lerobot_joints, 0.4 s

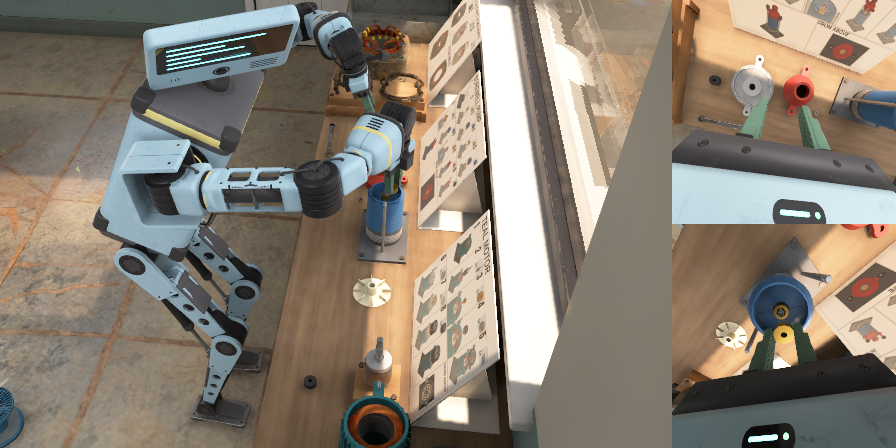R joints 123 8 -93 75 -82 89 -84, 536 8 194, 0 1 -100, 48 88 1, 26. L joints 112 66 -71 129 -100 96 67, 449 297 232, 34 4 -94, 11 -99 0, 43. Torso joints 419. Base. Camera 581 -1389 1360, -10 72 -68, 99 13 0
{"right_j1.pos": 123.3, "right_j2.pos": 7.7, "right_j3.pos": -92.9, "right_j4.pos": 75.4, "right_j5.pos": -81.7, "right_j6.pos": 89.5, "right_j7.pos": -83.8, "right_grip.pos": 24, "left_j1.pos": 112.0, "left_j2.pos": 65.9, "left_j3.pos": -70.8, "left_j4.pos": 129.3, "left_j5.pos": -99.8, "left_j6.pos": 96.2, "left_j7.pos": 67.3, "left_grip.pos": 39, "t1.pos": 419.1, "forward.pos": 0.0, "left.pos": 0.0, "turn_left.pos": 0.0}

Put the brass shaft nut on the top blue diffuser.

{"right_j1.pos": 123.3, "right_j2.pos": 7.7, "right_j3.pos": -92.8, "right_j4.pos": 76.2, "right_j5.pos": -81.6, "right_j6.pos": 89.5, "right_j7.pos": -82.9, "right_grip.pos": 0, "left_j1.pos": 112.0, "left_j2.pos": 66.0, "left_j3.pos": -70.8, "left_j4.pos": 129.3, "left_j5.pos": -99.8, "left_j6.pos": 96.2, "left_j7.pos": 67.3, "left_grip.pos": 39, "t1.pos": 419.2, "forward.pos": 0.0, "left.pos": -0.1, "turn_left.pos": 0.0}
